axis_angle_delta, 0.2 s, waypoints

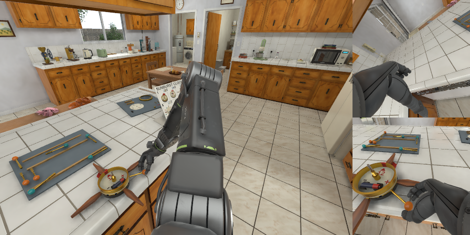R 316 -505 31, 11 60 -79, 78 -54 -31, 32, tips 13 17 104, 20 61 105, 5 62 106, -8 34 54, -18 33 49. L 471 199 343, 0 0 -100, -100 0 0, 81, tips 13 10 103, 18 -89 104, 3 -90 105, -11 -90 102, -24 -88 86. Base. Head -77 30. Camera 72 -90 572, 19 -84 -50, -98 -22 0

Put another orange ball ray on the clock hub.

right position: -0.2 -0.7 0.9; gripper: 3.2; thumb: 0.0 0.0 0.0; index: 0.0 0.0 0.0; middle: 0.0 0.0 0.0; ring: 0.0 0.0 0.2; little: 0.0 0.0 0.1
left position: 0.0 0.0 0.0
base: 0.0 0.0 0.0
head: 0.1 0.0
